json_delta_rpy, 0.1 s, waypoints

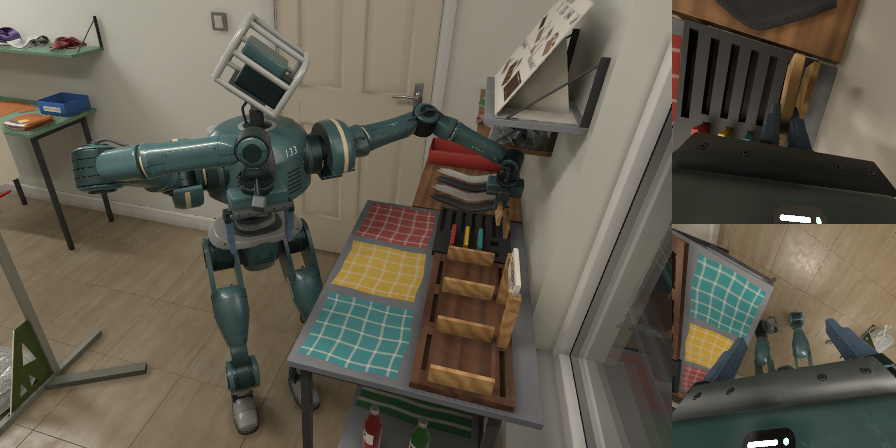R 403 -105 1101, 0 0 -100, 0 -100 0, 110. L 176 788 874, -25 22 -94, 63 78 1, 11. Base. Camera 1184 -295 1629, -77 36 -52, 41 91 2

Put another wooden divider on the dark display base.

{"right": {"position": {"x": 0.5, "y": 0.0, "z": 0.1}}, "left": {"position": {"x": 10.5, "y": -30.8, "z": -0.3}, "rotation": {"roll": 0.0, "pitch": 0.0, "yaw": 5.5}, "grip": 0.00}, "base": {"forward": 0.1, "left": -0.2, "turn_left": -0.1}}
